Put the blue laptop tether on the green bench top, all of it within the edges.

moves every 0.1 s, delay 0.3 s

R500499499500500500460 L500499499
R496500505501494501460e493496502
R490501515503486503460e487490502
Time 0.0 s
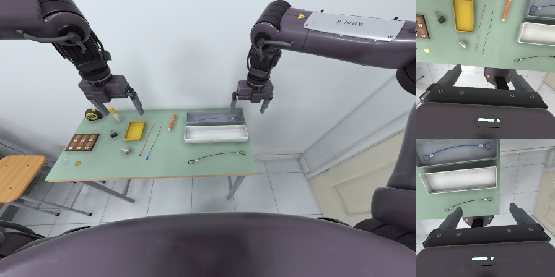C555 R541602353500600500600500503110e591523299 L427589338500600500600500503110e397503270

R484501524505478505500e482488503
R480501530506473506500e480493506
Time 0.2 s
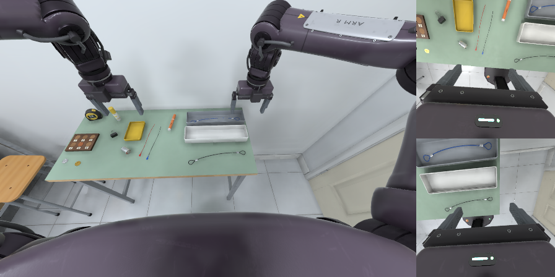C555 R540602354499600500600501506110e590523299 L427589338500600500600500503110e397503270

R478501532507470506460e480502510
R478501533507470506460e479509512
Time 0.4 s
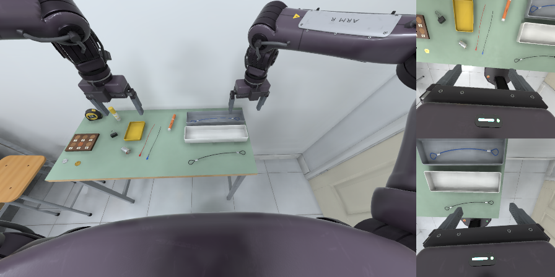C555 R536602359495600503597504523094e586520300 L427588338500600500600500503110e397503270

R478502533507470507460e477510512
R478501532507470507467
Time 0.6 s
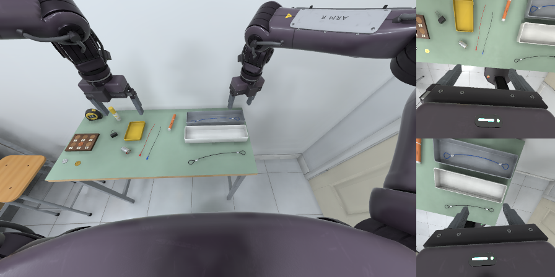C555 R532603367490599506589506545066e582520302 L427589338500600500600500503110e397503270

R478501531508470506500 L501499498
R477501531508470507500
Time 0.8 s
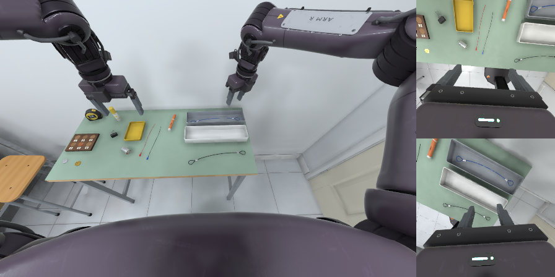C555 R526604374483598508576508564037e577522304 L427589338500600500600500503110e397503270

R478502530507470507500
R480502530507471506500
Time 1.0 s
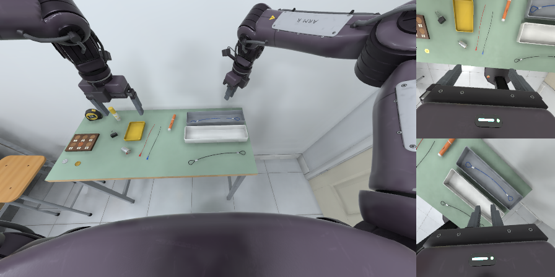C555 R521604382477597509559507581018e571523307 L427589338500600500600500503110e397503270

R483501525506476505500
R487499516505483504500
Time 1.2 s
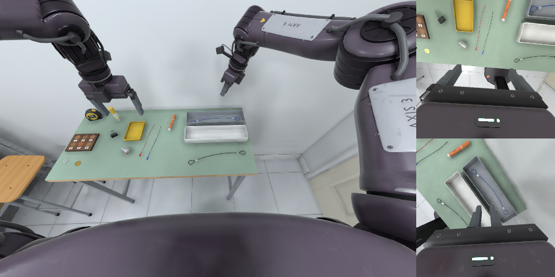C555 R517604389470595507538505592018e562527309 L427589338500600500600500503110e397503270

R493499507503490502500
R499499501501496501500
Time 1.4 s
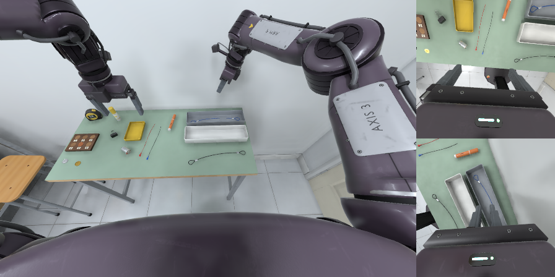C555 R513605394466594505523503597018e557530310 L427589338500600500600500503110e397503270

hold
hold
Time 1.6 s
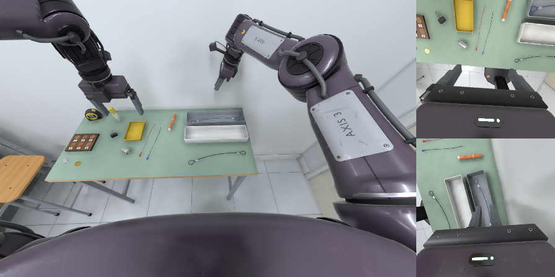C555 R511605398463593503510500599018e548537311 L427589338500600500600500503110e397503270

hold
hold
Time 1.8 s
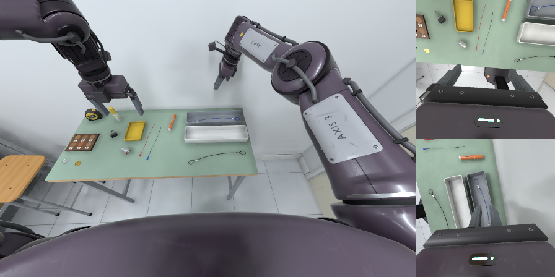C555 R510605398463593503509500600018e547538311 L427589338500600500600500503110e397503270

R502500496
R503499494
R503498494
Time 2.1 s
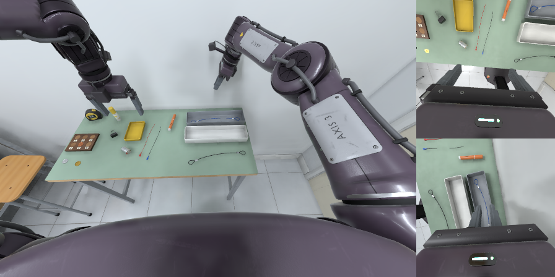C555 R510605398463593503510500600018e547538311 L427589338500600500600500503110e397503270

R503499495
hold
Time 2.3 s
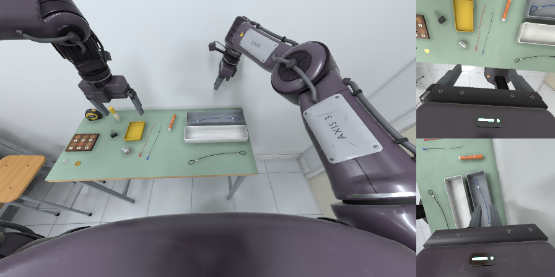C555 R510605398463593503510501600018e548537311 L427589338500600500600500503110e397503270

hold
hold
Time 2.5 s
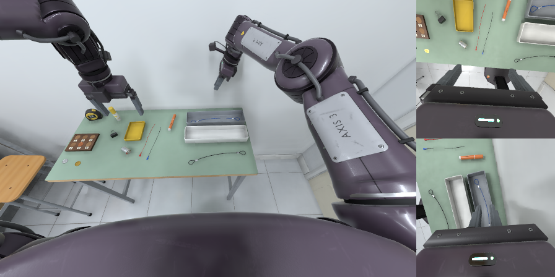C555 R511605397463593503510500600018e549536311 L427589338500600500600500503110e397503270

R501502497e499505500 L501502499e503503504
R501507497e500510500 L501507498e503509504
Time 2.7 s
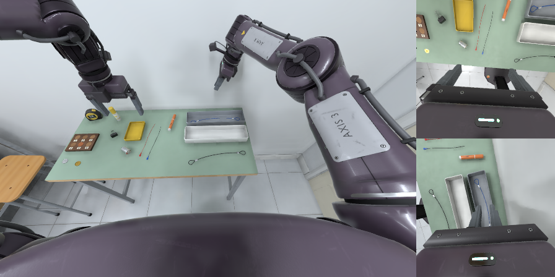C555 R511605397463593503510500600018e549536311 L427589338500600500600500503110e397503270

R502513497e498518500 L501513498e502515503
R502519497e497524501 L501519499e502519504
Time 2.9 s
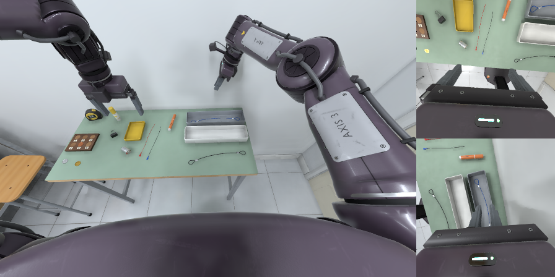C555 R511605397463593503510501600018e549536311 L427589338500600500600500503110e397503270

R501524497e497528501 L501524499e502522505
R501525497e497529501 L501525499e502523505
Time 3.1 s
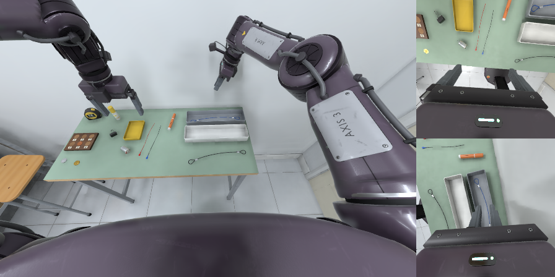C555 R511605397463593503510501600018e549534311 L427589338500600500600500503110e397502270

R502521497e497527501 L501521499e502522504
R502518497e497525500 L501518499e502521503
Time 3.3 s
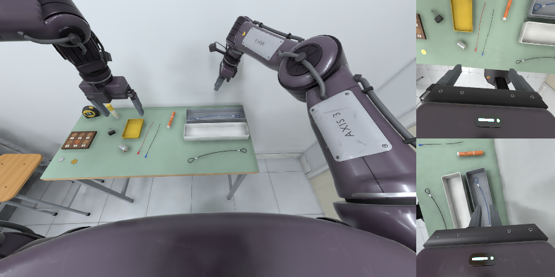C555 R511606397463593503510500600018e549536311 L427590338500600500600500503110e397503270

R501520497e497526501 L501519498e502521504
R501519497e496525501 L501519498e502520504
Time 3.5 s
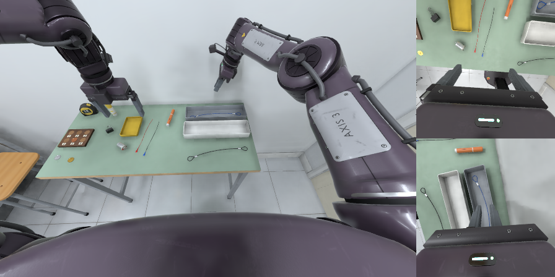C555 R511606397463593503510500600018e549536311 L427591338500600500600500503110e397503270

R501518497e496524501 L501518499e503519504
R502518497e497524500 L501518499e503519504
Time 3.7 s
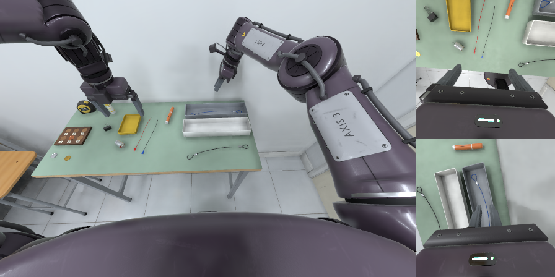C555 R511606397463593503510500600018e549536311 L427590338500600500600500503110e397503270

R502519497e497524500 L501518499e503519503
R501518497e497524500 L501518499e503520503
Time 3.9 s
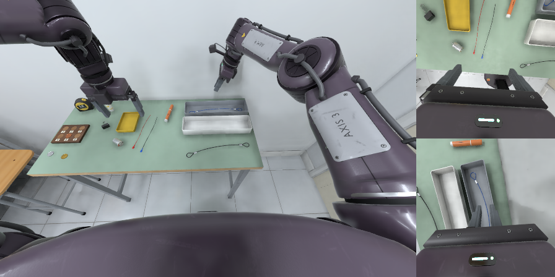C555 R511606397463593503510500600018e549536311 L427591338500600500600500503110e397503271

R501519497e497526500 L501519499e502521503
R501520498e496526501 L501519499e502521503
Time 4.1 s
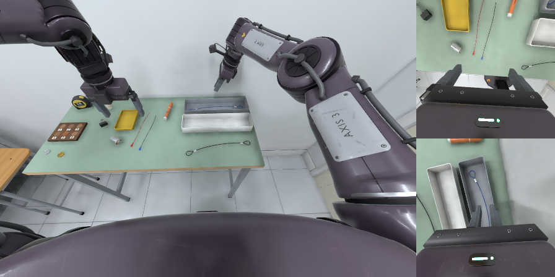C555 R511606397463593503510500600018e549535311 L427591338500600500600500503110e397502271

R501517498e497524500 L501516499e502519503
R502511497e497520500 L501510499e503516502
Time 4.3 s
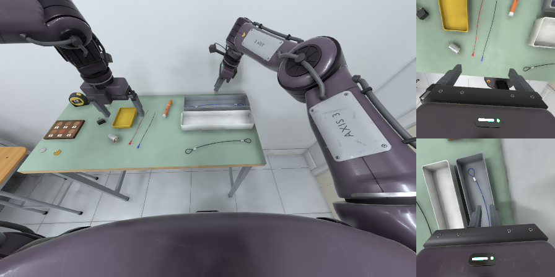C555 R511606397463593503510500600018e549536311 L427590338500600500600500503110e397503271

L501504498
hold
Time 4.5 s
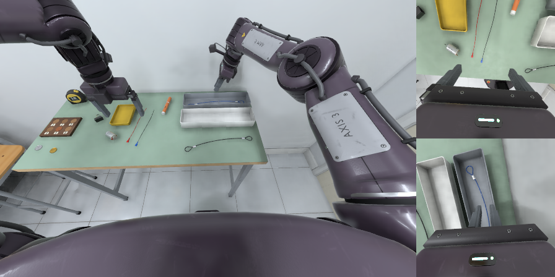C555 R511606397463593503510501599018e549536311 L427590338500600500600500503110e397503270

R501499497
L501500499
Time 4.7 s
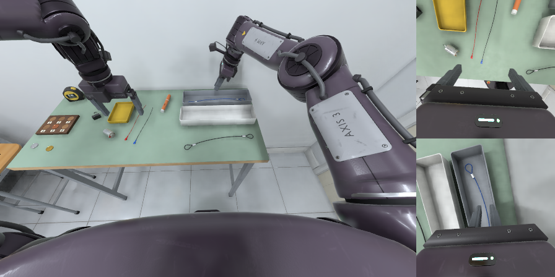C555 R511604397463593503510501600018e549535311 L427588338500600500600500503110e397503270

hold
R501501498
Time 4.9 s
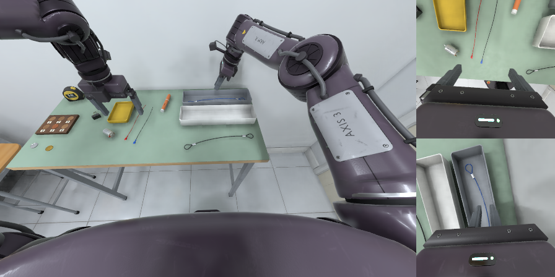C555 R511604397463593503510500600018e549535311 L427589338500600500600500503110e397503270

R498507495501499500500
R494516493
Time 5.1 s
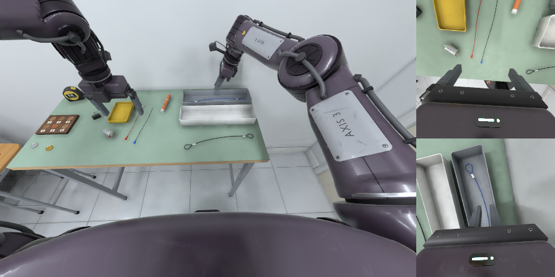C555 R511605397463593503510500600018e549536311 L427589338500600500600500503110e397503270

R495524493500499500500
R498529495
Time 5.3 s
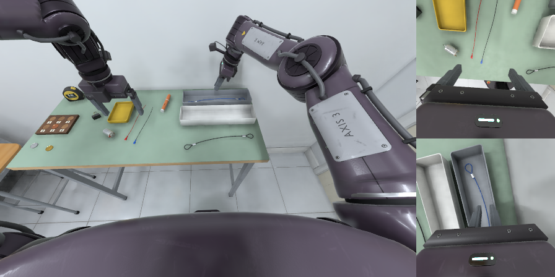C555 R510606397463593504509500600018e550536311 L427589338500600500600500503110e397503270

R500526497
R501520498
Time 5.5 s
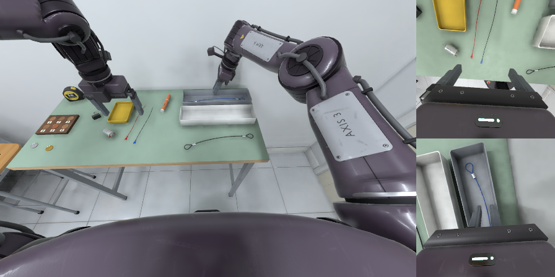C555 R509611396463593503509500600018e550538312 L427589338500600500600500503110e397503270

R501511498
R501505497
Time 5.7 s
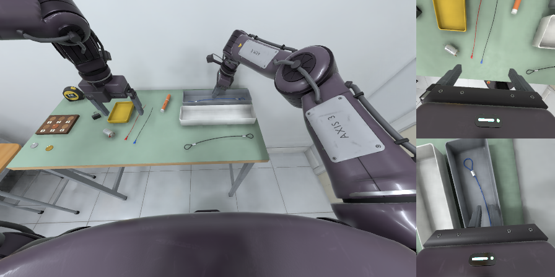C555 R508616396463593503508500600018e549540312 L427589338500600500600500503110e397503270

hold
hold
